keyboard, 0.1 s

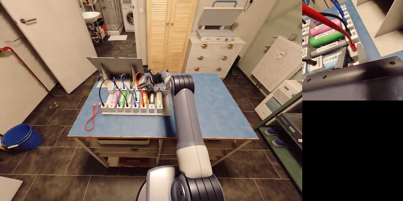R -89 599 694, -82 56 12, 13 -3 99, 25. Base. Camera 692, 0 74 68, 100 0 0

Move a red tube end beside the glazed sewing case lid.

> d11 r7 s1
